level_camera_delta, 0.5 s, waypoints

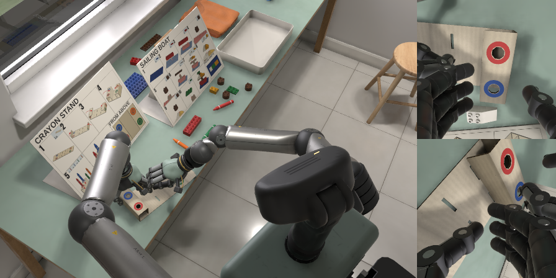R -147 1275 768, -70 70 -12, -69 -71 -11, 6, tips 0 -13 145, 23 11 146, 0 11 147, -23 11 147. L -212 1243 721, 7 99 9, -71 11 -69, 56, tips 0 51 145, 23 -23 146, 0 -23 147, -23 -22 147. Base. Camera 1336, 3 79 61, 100 -3 0

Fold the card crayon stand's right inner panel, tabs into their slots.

R532494531497478505518t500491500i500510500m500509500r500510500 L495494495522497479474t500482500i500509500m500511500r500511500 B500500500
